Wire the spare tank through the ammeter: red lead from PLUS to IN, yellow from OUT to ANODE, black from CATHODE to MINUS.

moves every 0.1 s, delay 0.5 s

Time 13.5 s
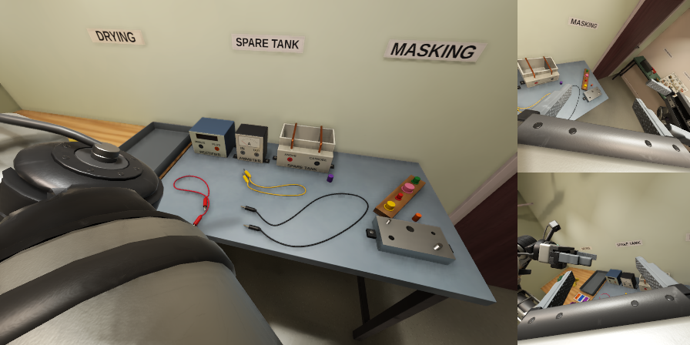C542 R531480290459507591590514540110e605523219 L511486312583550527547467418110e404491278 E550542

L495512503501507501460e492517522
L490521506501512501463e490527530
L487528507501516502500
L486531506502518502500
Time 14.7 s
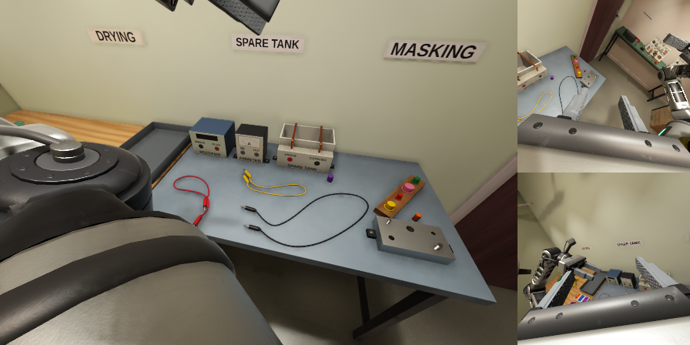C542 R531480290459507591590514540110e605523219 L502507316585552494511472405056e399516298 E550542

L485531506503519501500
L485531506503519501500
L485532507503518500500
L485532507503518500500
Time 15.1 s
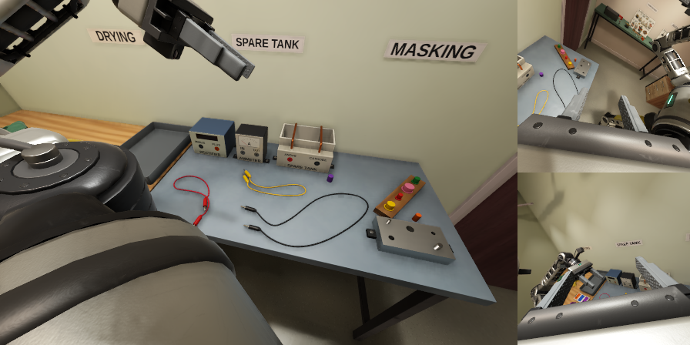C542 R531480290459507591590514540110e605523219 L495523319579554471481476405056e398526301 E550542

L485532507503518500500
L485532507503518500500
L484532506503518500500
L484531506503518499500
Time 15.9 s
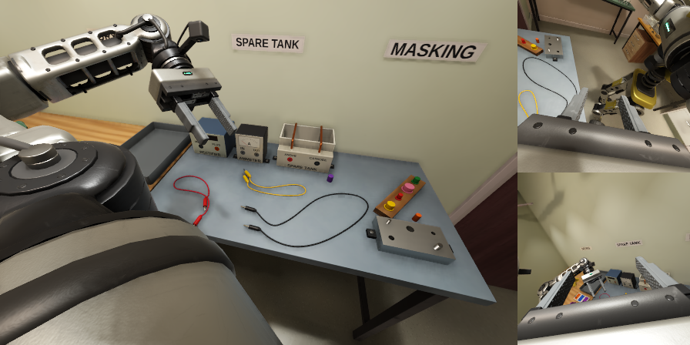C542 R531480290459507591591514540110e605523219 L482549325555557439435483426056e401529308 E550542

L484532507503518498500
L484532507502518498500
L484532507502518498500
L485532507502518498500
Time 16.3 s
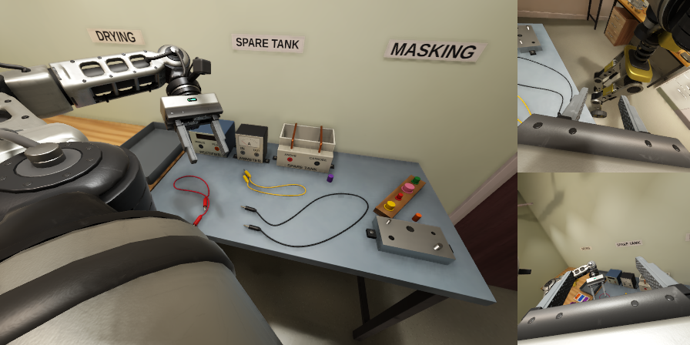C542 R531480290459507591591514540110e605523219 L475564328535559427415487449056e406529316 E550542

L485532507502519498500
L486533506502519498500
L487534506502518498500
L489534506502518497500
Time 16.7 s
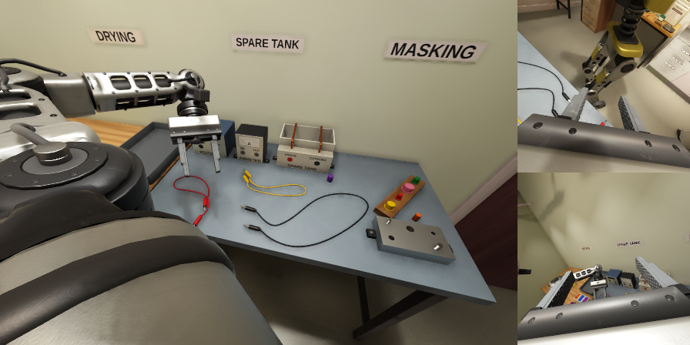C542 R531480290459507591591514540110e605523219 L468577331518560422405491470056e410529320 E550542

L490534505501518497500
L492535504501518497500
L494534503501518497500
L496527501501514498500
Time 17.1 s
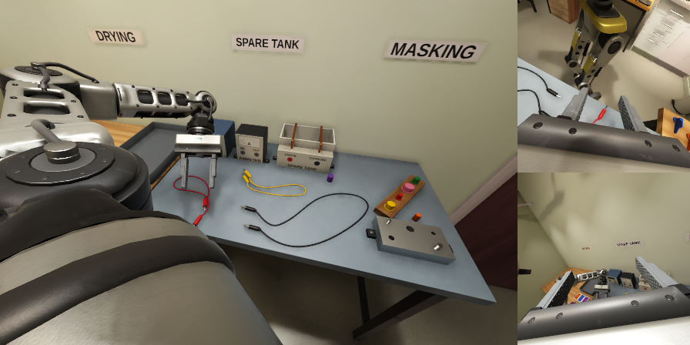C542 R531480290459507591591514540110e605523219 L462591333498562421400494498056e416531327 E550542

L499517500501509499500
L500508500
L500503500500501500500
hold
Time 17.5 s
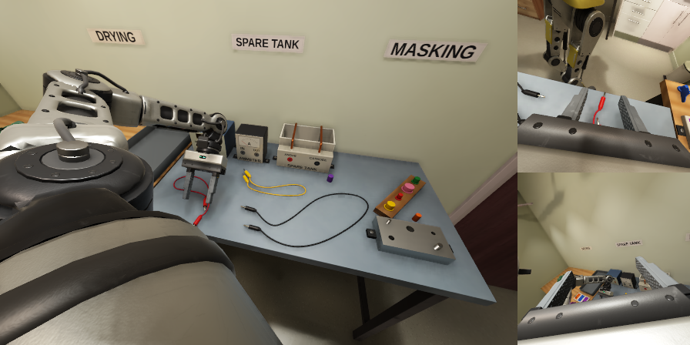C542 R531480290459507591591514540110e605523219 L458606335480563425403499525056e423535333 E550542

hold
L500499500
hold
hold
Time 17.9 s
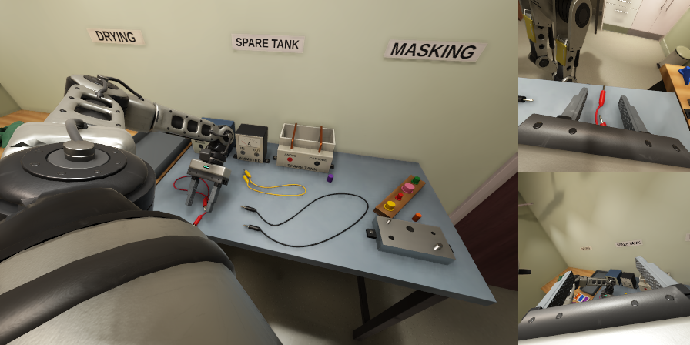C542 R531480290459507591591514540110e605523219 L457613336472564428407500536056e427537335 E550542

hold
L497507495500500500467
L495514491
L495518492
L498517496
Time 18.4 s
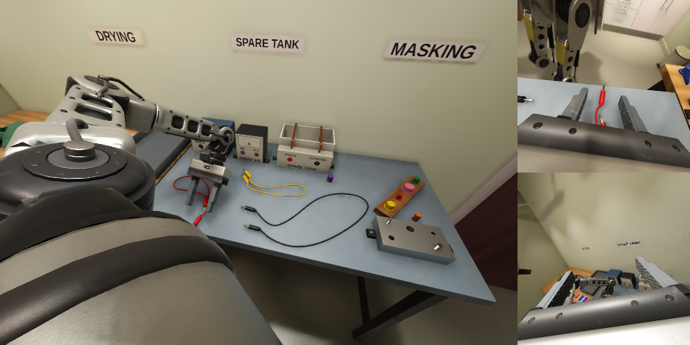C542 R531480290459507591590514540110e605523219 L457613336472564428407500536056e428537336 E550542

L500514499
L500510500
L500505500
hold
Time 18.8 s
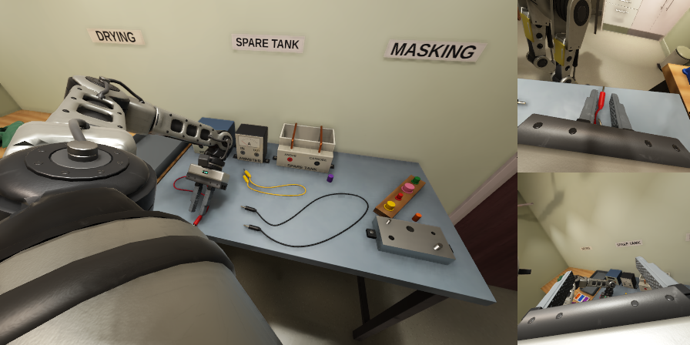C542 R531480290459507591590514540110e605523219 L456617333472564428407500536023e427538335 E550542

hold
L500500500500500500477
hold
hold
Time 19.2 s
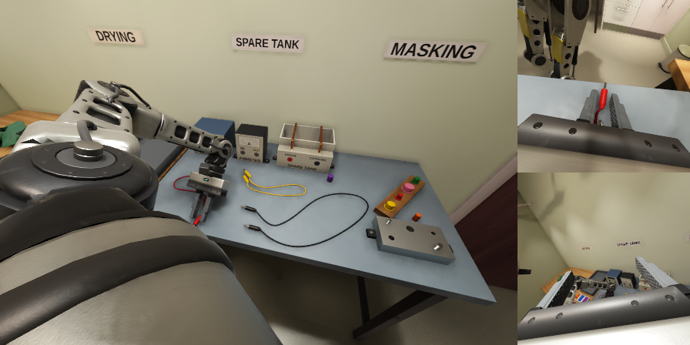C542 R531480290459507591591514540110e605523219 L456622333472564428407500536023e429540336 E550542

hold
hold
hold
L500497500500496500500
L500494500500492500500
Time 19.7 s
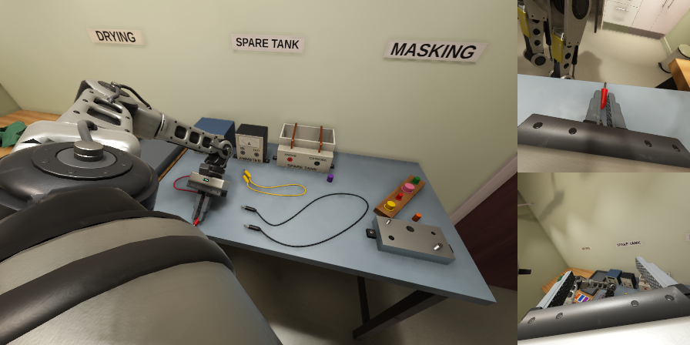C542 R531480290459507591591514540110e605523219 L456622333472564428407500536011e430540336 E550542

L500489500500488500500
L501486500500484500500
L501484500500481500500
L501483501500481500500
L501484503500481500500
L501485504500481500500
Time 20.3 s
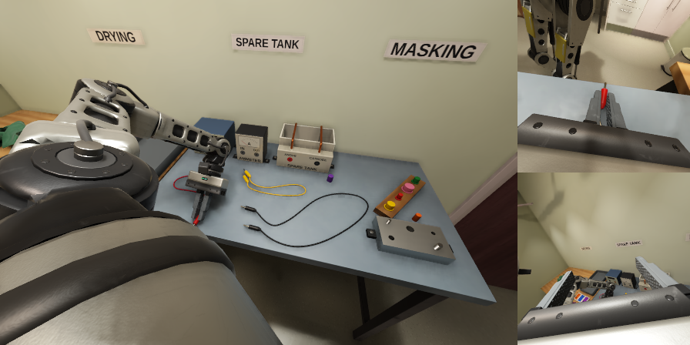C542 R531480290459507591590514540110e605523219 L456621333477564427405500530011e428539336 E550542

Re500500501 L501486506500481500500e485494487
L501486508500481499500
L501488511500481499500
L500490513500482500500
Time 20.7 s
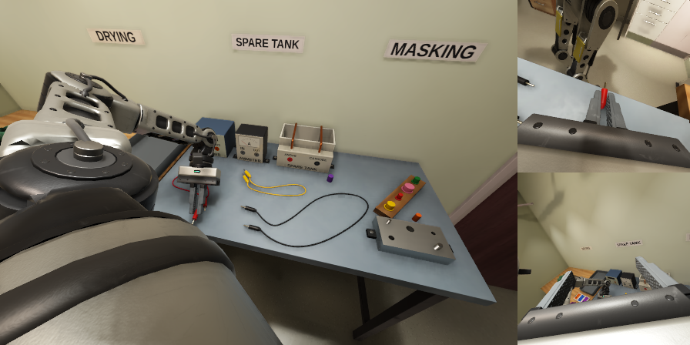C542 R531480290459507591590514540110e605523219 L456614333496564423400500505011e421534331 E550542

L501492514500482500500
L501494515500481500500
L500496516500481500500
L500498516500481500500
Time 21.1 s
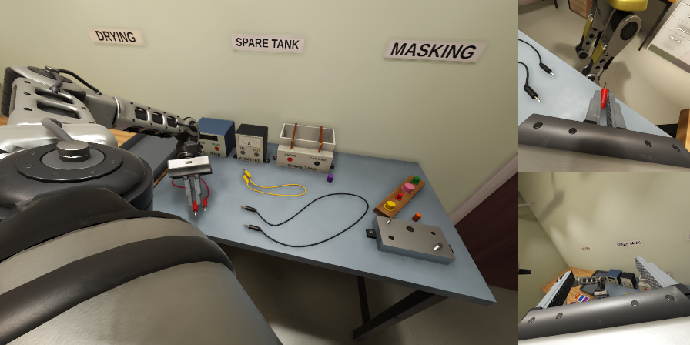C542 R531480290459507591590514540110e605523219 L456608335519564426403500476011e415531326 E550542

L500499517500481500500
L500500517500482500500
L500500517500481500500
L500500517500481500500
